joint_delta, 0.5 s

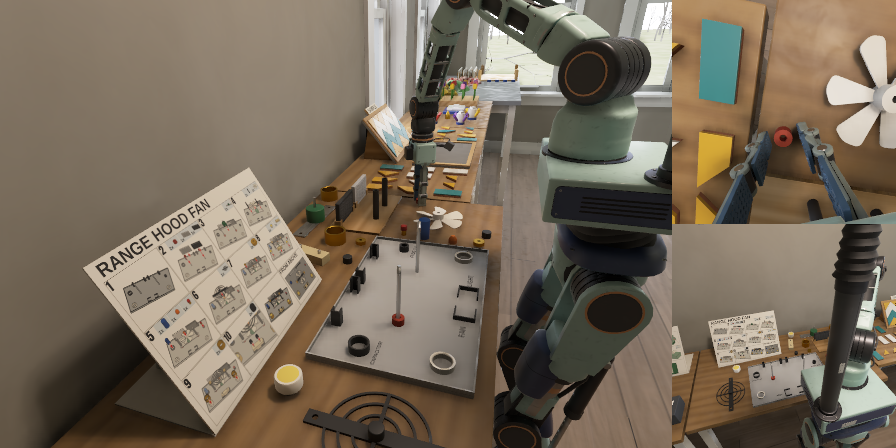R joints 37 58 -8 95 15 28 -81, 405 -352 22, 0 0 -100, -45 90 0, 40. Torso joints 441. Base. Camera 176 883 535, 35 -83 -44, -93 -37 -5

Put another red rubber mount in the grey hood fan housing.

R496499498503499494503477 B500500500
